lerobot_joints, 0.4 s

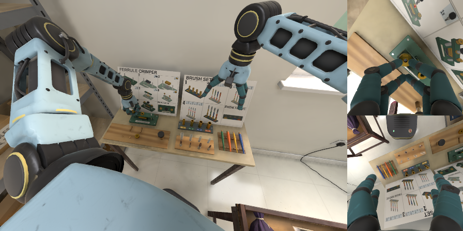R joints 109 1 -92 65 108 -97 -26, 485 44 370, 0 0 -100, 0 100 0, 112, tips 19 -66 131, 19 66 131, -19 66 131, -19 -66 131. L joints -49 130 -10 90 139 -34 146, 401 507 90, 0 1 -100, 92 -38 0, 11, tips 19 14 129, 19 -13 129, -19 -4 129, -19 7 130. Torso joints 767. Base. Camera 115 37 661, 54 32 -78, 51 -86 0
{"right_j1.pos": 109.1, "right_j2.pos": 1.2, "right_j3.pos": -91.7, "right_j4.pos": 64.6, "right_j5.pos": 107.8, "right_j6.pos": -97.1, "right_j7.pos": -25.9, "right_grip.pos": 100, "right_thumb_x.pos": 18.6, "right_thumb_y.pos": -65.9, "right_thumb_z.pos": 131.2, "right_index_x.pos": 18.6, "right_index_y.pos": 65.7, "right_index_z.pos": 131.2, "right_middle_x.pos": -18.6, "right_middle_y.pos": 65.7, "right_middle_z.pos": 131.2, "right_ring_x.pos": -18.6, "right_ring_y.pos": -65.7, "right_ring_z.pos": 131.2, "left_j1.pos": -48.8, "left_j2.pos": 130.2, "left_j3.pos": -10.0, "left_j4.pos": 89.6, "left_j5.pos": 138.8, "left_j6.pos": -34.2, "left_j7.pos": 146.3, "left_grip.pos": 9, "left_thumb_x.pos": 18.7, "left_thumb_y.pos": 14.0, "left_thumb_z.pos": 128.6, "left_index_x.pos": 18.6, "left_index_y.pos": -12.8, "left_index_z.pos": 129.0, "left_middle_x.pos": -18.6, "left_middle_y.pos": -3.6, "left_middle_z.pos": 129.3, "left_ring_x.pos": -18.6, "left_ring_y.pos": 6.5, "left_ring_z.pos": 129.5, "t1.pos": 766.6, "forward.pos": 0.0, "left.pos": 0.0, "turn_left.pos": 0.0}

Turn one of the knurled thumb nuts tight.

{"right_j1.pos": 109.0, "right_j2.pos": 0.3, "right_j3.pos": -91.8, "right_j4.pos": 62.7, "right_j5.pos": 107.8, "right_j6.pos": -97.3, "right_j7.pos": -26.7, "right_grip.pos": 100, "right_thumb_x.pos": 18.6, "right_thumb_y.pos": -65.8, "right_thumb_z.pos": 131.2, "right_index_x.pos": 18.6, "right_index_y.pos": 65.7, "right_index_z.pos": 131.2, "right_middle_x.pos": -18.6, "right_middle_y.pos": 65.7, "right_middle_z.pos": 131.2, "right_ring_x.pos": -18.6, "right_ring_y.pos": -65.7, "right_ring_z.pos": 131.2, "left_j1.pos": -48.9, "left_j2.pos": 121.3, "left_j3.pos": -4.5, "left_j4.pos": 87.9, "left_j5.pos": 126.7, "left_j6.pos": -38.6, "left_j7.pos": 109.5, "left_grip.pos": 0, "left_thumb_x.pos": 18.7, "left_thumb_y.pos": -1.2, "left_thumb_z.pos": 122.5, "left_index_x.pos": 18.6, "left_index_y.pos": 13.7, "left_index_z.pos": 114.7, "left_middle_x.pos": -18.6, "left_middle_y.pos": 22.5, "left_middle_z.pos": 111.3, "left_ring_x.pos": -18.6, "left_ring_y.pos": -20.5, "left_ring_z.pos": 112.5, "t1.pos": 765.7, "forward.pos": -0.1, "left.pos": -0.1, "turn_left.pos": 0.0}
